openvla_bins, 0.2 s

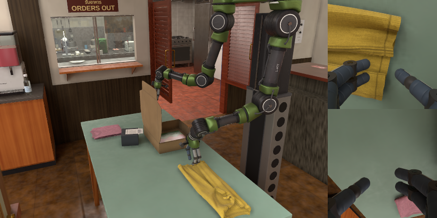R -71 -80 2039, -20 95 24, 16 28 -95, 37, tips 0 -27 146, 12 27 147, -12 27 147. L 158 282 1447, 2 94 34, -42 -30 86, 37, tips 0 28 145, 12 -27 147, -12 -26 147. Base. Camera 805, -2 -94 -34

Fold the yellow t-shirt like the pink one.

128 128 128 128 128 128 75 128 128 128 128 128 128 128 128 128 128 134 129 128 128 128 75 128 128 128 128 128 128 128 128 128 128 128 128
